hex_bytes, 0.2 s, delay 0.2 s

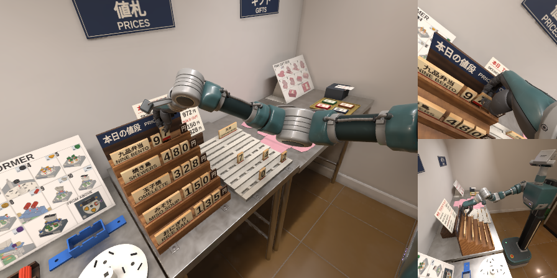R -176 298 556, -19 96 21, -62 -28 73, 3, tips 15 38 123, 23 56 125, 5 56 124, -10 43 56, -22 42 51. Base. Camera 519, -5 54 84, 100 9 0

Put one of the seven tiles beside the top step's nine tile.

7FD7EA834800800800FFF800800800800800800800800800800800800800800800800800800
